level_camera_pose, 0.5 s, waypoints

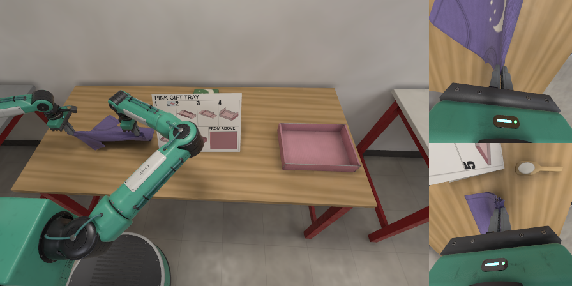R -408 842 673, 0 100 2, -6 2 -100, 4. L -738 841 687, 0 100 1, -5 1 -100, 4. Base. Camera 1777, -3 81 58, 100 4 0
R398710418500600502494502400004 L315710422500600501495501400004 B500500500

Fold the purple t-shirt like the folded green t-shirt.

R398715408501600508495508400004 L315714412500600507495507400004
